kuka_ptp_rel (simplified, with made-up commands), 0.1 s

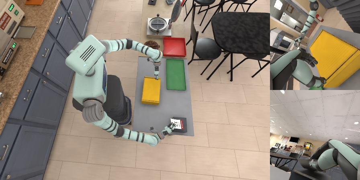R joints 21 18 15 64 138 -55 -68, 590 -287 115, 63 67 -40, 59 -8 81, 0, tips 12 33 103, 17 41 104, 4 46 104. L joints 47 44 -36 92 110 -84 -36, 504 139 146, 17 -4 -98, 9 100 -2, 42, tips 13 -12 105, 18 -66 105, 4 -67 105. Torso joints 265. Base. Camera 314 -406 1171, -1 38 -93, 100 -4 -3

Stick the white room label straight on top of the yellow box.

R: PTP_REL {A1 -1.40, A2 1.87, A3 -2.16, A4 6.72, A5 -3.69, A6 5.13, A7 4.89}
L: PTP_REL {A1 0.02, A2 -0.03, A3 0.00, A4 -0.08, A5 0.02, A6 -0.01, A7 -0.04}
